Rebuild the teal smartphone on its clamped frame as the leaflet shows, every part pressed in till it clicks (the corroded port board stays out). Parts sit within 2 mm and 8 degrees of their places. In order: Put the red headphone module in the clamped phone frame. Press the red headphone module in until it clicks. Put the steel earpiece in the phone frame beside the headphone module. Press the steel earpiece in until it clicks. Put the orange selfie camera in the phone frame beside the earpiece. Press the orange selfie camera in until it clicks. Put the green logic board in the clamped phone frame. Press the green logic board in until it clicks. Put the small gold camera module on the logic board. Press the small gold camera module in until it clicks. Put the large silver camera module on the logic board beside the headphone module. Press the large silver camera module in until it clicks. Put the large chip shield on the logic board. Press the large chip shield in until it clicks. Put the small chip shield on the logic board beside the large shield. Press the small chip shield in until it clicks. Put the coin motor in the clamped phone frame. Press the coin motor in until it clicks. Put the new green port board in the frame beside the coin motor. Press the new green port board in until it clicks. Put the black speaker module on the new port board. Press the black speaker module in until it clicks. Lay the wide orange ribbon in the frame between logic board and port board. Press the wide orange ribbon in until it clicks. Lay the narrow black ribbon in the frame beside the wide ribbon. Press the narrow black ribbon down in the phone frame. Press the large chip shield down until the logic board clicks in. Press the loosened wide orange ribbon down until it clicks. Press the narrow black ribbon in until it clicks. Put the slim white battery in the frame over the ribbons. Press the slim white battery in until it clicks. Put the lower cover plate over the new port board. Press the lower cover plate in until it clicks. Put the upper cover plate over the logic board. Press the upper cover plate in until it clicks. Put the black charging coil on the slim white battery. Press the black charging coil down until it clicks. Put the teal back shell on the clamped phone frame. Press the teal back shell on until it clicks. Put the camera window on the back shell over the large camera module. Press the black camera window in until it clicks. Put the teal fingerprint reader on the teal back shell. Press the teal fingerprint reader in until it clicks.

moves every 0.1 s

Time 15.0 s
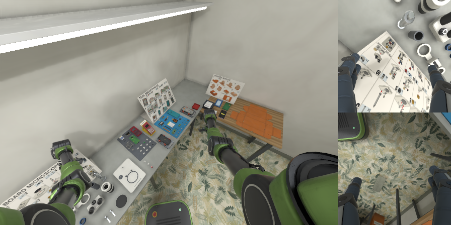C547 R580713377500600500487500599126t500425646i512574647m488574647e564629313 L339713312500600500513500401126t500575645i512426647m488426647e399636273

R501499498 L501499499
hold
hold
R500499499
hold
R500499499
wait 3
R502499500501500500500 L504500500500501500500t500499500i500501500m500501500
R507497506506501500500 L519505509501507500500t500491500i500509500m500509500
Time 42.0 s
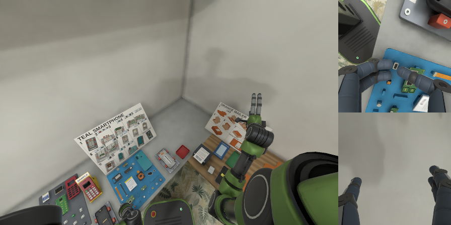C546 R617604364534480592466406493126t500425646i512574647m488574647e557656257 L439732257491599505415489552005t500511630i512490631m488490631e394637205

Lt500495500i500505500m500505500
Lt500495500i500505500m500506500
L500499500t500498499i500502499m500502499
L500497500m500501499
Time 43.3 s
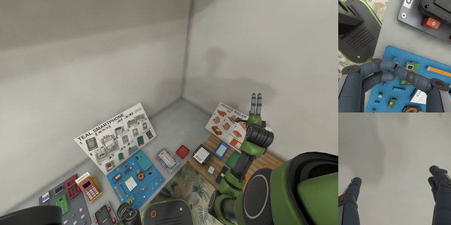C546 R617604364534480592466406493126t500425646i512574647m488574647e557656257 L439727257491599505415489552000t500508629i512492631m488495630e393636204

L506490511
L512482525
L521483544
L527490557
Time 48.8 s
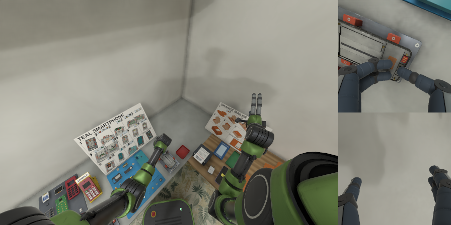C547 R617604363534480592466406493126t500425646i512574647m488574647e557656256 L484726349513599492415516550008t500513629i512488631m488488631e458649268

L500502498500509500500
L499502498500516500500
L499502498500515500500
L499502498t500501501
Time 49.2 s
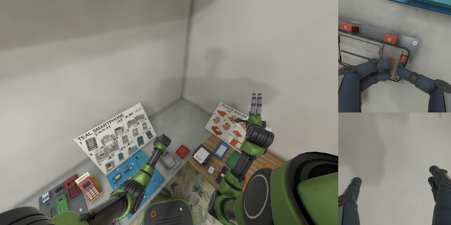C546 R617604363534480592467406493126t500425646i512574647m488574647e557656256 L484726349512599490423516562008t500513629i512488631m488488631e457649267

L499503498
L500505498t500502502
L500507498
L500508498
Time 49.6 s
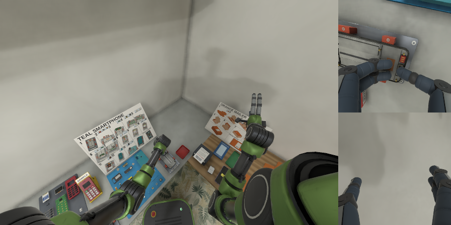C546 R617604363534480592466406493126t500425646i512574647m488574647e557656257 L484727350512599490424515563007t500512628i512488631m488488631e457649267

Lt500503503
Lt500504504
hold
Lt500505505
Lt500506505
Lt500507506
L501500497
L501489497t500508507
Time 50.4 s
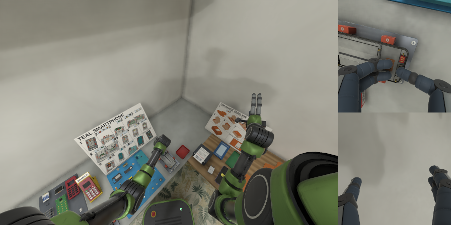C546 R617604364534480592466406493126t500425646i512574647m488574647e557656257 L484727350512599490424515563007t500512628i512488631m488488631e457649267

L498483491500500500500t500507506
L491484481501499501500
L484489464502498502500t500498498
L476495446503497504500t500495496
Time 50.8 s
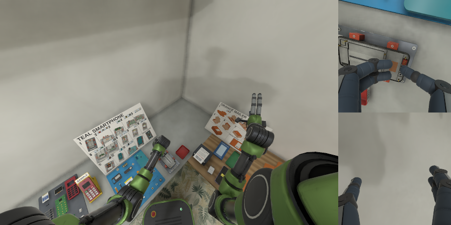C547 R617605363534481592467406493126t500425646i512574647m488574647e556656256 L482722344511599491423514562013t500518633i512488631m488488631e453652259

L471498434503496505500
L468500428503496505500
L467500427504496505500
L467501426504496505500
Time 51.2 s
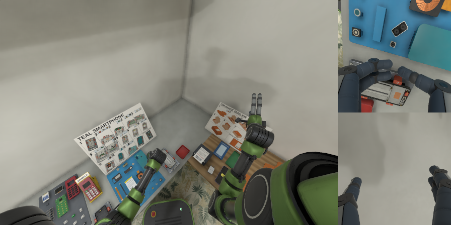C546 R617604363534480592466406492126t500425646i512574647m488574647e557656257 L472722322506600496420507559009t500514630i512488631m488488631e443656237

L467501426503496505500
L467501426503495506500
L467500427503495506500
L467500427503495506500
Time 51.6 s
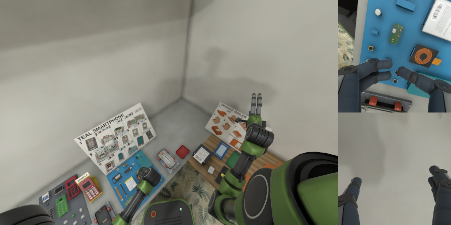C546 R617604363534480592466406492126t500425646i512574647m488574647e557656257 L460722297500600501416499555009t500514630i512488631m488488631e429653215

L467500427503496505500
L468500427503496505500
L471503434502496505500
L476510448502497504500
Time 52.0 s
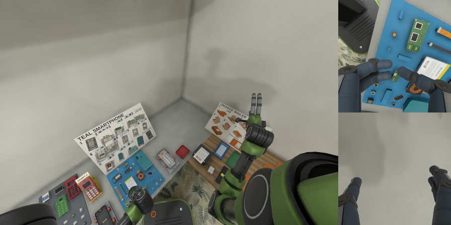C546 R617604364534480592466406492126t500425646i512574647m488574647e557656257 L450722273493600505414492551009t500514630i512488631m488488631e410644203

L483512465
L491509482500499501500
hold
hold
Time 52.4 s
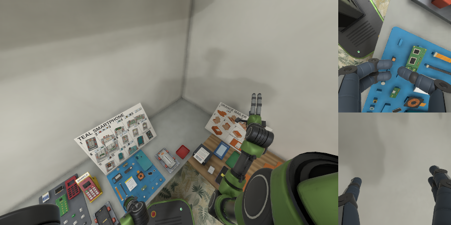C546 R617604364534480592466406493126t500425646i512574647m488574647e557656257 L445725264491599506413490549009t500514630i512488631m488488631e401641204

hold
hold
L500507499
L501514499
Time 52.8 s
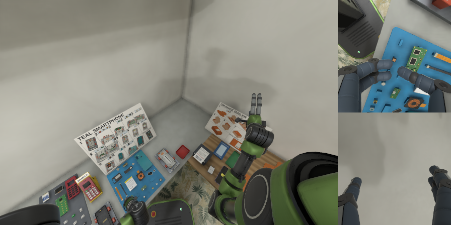C546 R617604364534480592466406493126t500425646i512574647m488574647e557656257 L445726264491599505413490549009t500514630i512488631m488488631e401641204

L501517499
L501514500
L500509500
L500506499
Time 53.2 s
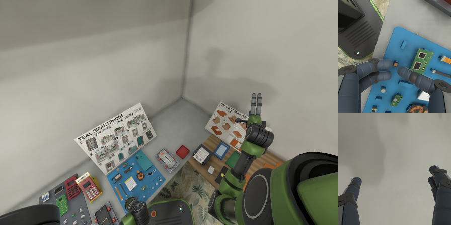C546 R617604364534480592466406493126t500425646i512574647m488574647e557656257 L445731264491599505413490549009t500514630i512488631m488488631e403642205

L500503499
hold
hold
Lt500495500i500505500m500504500
